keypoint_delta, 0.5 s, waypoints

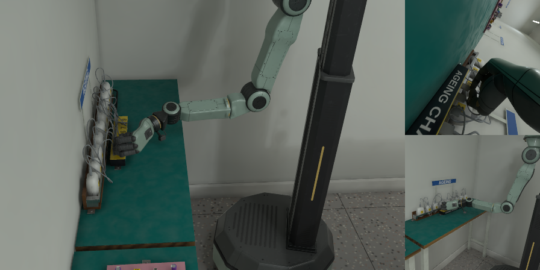R -296 1045 1452, -97 21 -9, 9 -1 -100, 0, tips 22 46 128, 26 63 131, 8 53 83, -14 49 74. Base. Camera 1114, 2 56 83, 100 -4 0

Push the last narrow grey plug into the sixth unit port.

R501515502500502500500503500t502512494i502488493m500500498r500501497 B500500500
